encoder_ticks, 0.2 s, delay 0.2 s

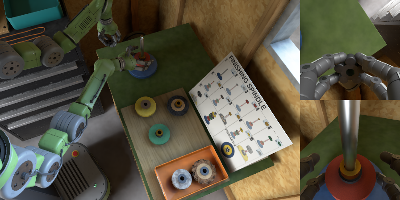R joints -35 13 42 31 125 43 -48, 706 111 80, 86 9 -50, 11 -99 0, 93, tips 18 -54 147, 18 55 146, -18 45 147, -18 -44 147. L joints 9 39 8 59 130 134 65, 631 288 75, 0 0 -100, -57 82 0, 10, tips 18 13 146, 18 -13 146, -18 -22 147, -18 23 146. Torso joints 744. Base. Camera 283 -482 1073, 28 34 -90, 80 -60 2
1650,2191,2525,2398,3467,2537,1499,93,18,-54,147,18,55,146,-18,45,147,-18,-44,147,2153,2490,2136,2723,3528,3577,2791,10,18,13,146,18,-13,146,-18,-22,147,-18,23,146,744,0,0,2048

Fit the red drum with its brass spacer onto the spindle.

1650,2191,2526,2398,3467,2538,1498,112,18,-66,147,18,65,147,-18,63,146,-18,-63,145,2153,2490,2136,2723,3527,3578,2791,0,18,2,141,19,0,140,-17,8,133,-17,-3,136,744,0,0,2048
